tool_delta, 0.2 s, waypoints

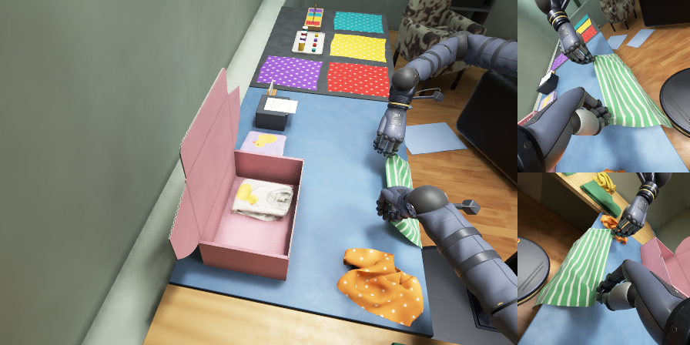R 409 709 738, 0 100 -1, -31 0 -95, 0, tips 14 40 125, 21 52 126, 6 48 126, -12 47 122, -28 49 110. L 358 709 490, 1 100 -1, -10 -1 -100, 0, tips 15 -47 123, 23 -56 127, 6 -47 124, -12 -47 122, -28 -49 110. Base. Camera 1588, 0 73 68, 100 1 0

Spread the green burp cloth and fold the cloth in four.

R469504513500500500500t506539478i498477489m499488493r500500500l500500500 L469497513501499501500t506466479i497526487m499507495r500500500l500499500 B500500500
